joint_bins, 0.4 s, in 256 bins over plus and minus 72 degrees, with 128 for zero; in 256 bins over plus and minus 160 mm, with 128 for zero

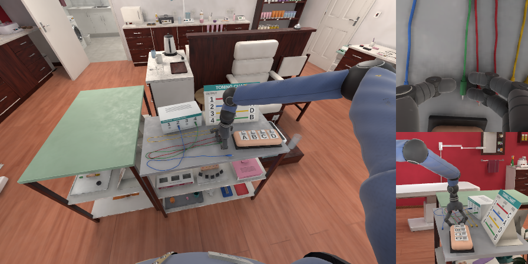R joints 91 34 -113 102 -65 -9 148, 759 -163 11, 10 2 -100, 98 16 10, 19, tips 0 -21 158, 15 20 160, -15 20 160. Torso joints 781. Base. Camera 139 -7 749, 70 -1 -71, -2 -100 0

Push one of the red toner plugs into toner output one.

127 128 128 129 126 129 129 31 128 128 128 128 128 128 128 128 128 128 128 128 128
